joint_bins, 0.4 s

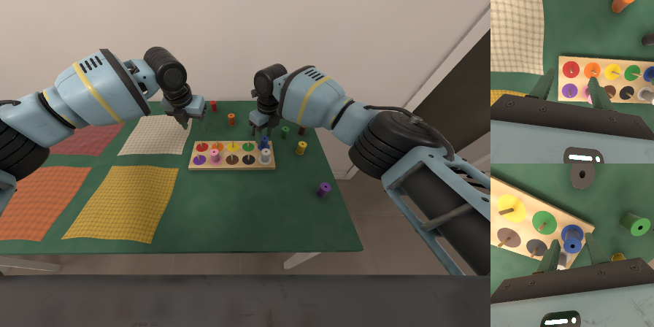R joints 110 5 -81 48 78 -90 3, 648 -69 62, 1 0 -100, 63 -78 1, 46. L joints 115 30 -83 81 76 -84 42, 641 171 120, 26 -3 -97, -15 -99 0, 61. Torso joints 384. Base. Head 0 52. Camera 198 0 480, 62 0 -79, 0 -100 0

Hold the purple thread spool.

137 154 132 176 137 113 154 115 128 128 128 128 128 128 128 141 128 128 128 128 128 128
